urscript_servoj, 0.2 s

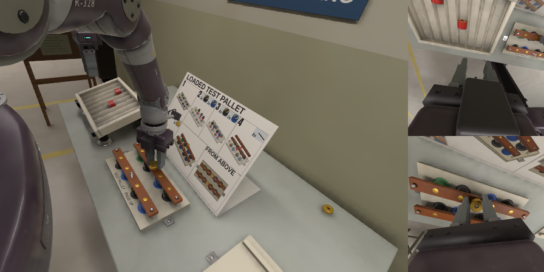R joints -44 54 27 67 0 32 -164, 398 138 67, 1 0 -100, 48 -88 0, 29. L joints 44 6 37 94 0 42 -44, 321 443 265, 1 0 -100, 0 -100 0, 40. Torso joints 853. Base. Camera 192 -302 514, 54 61 -57, 79 -60 11
servoj([-0.7664, 0.9452, 0.4643, 1.1639, -0.0055, 0.5599, -2.8679]) # right
rq_move(176) # right
servoj([0.7691, 0.1082, 0.6501, 1.6419, 0.0051, 0.7356, -0.7696]) # left
rq_move(146) # left
set_torso([0.853])
set_base([0.000, 0.000, 0.0000])

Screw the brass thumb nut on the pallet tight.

servoj([-0.7672, 0.9397, 0.4698, 1.1677, -0.0152, 0.5520, -2.4401]) # right
rq_move(188) # right
servoj([0.7696, 0.1087, 0.6501, 1.6415, 0.0053, 0.7357, -0.7705]) # left
set_base([0.000, 0.000, -0.0003])
